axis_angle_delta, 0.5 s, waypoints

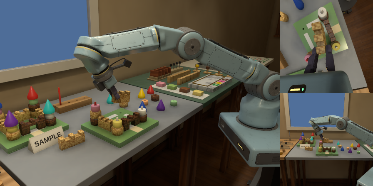R 661 103 157, -40 -28 -87, -58 81 0, 20. Camera 609 892 439, -4 -94 -33, -100 4 1

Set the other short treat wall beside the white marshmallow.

position: -1.3 -5.6 -0.5; rotation: -0.05 0.11 -0.99 34.1; gripper: 1.8
